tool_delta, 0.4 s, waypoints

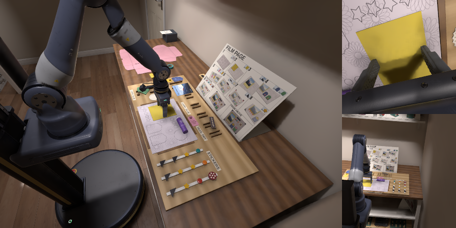R -39 562 582, 0 100 0, -35 0 93, 80. Base. Camera 594, 1 72 70, 100 -1 0

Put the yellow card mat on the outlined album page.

R501500492500500500501 B500500500
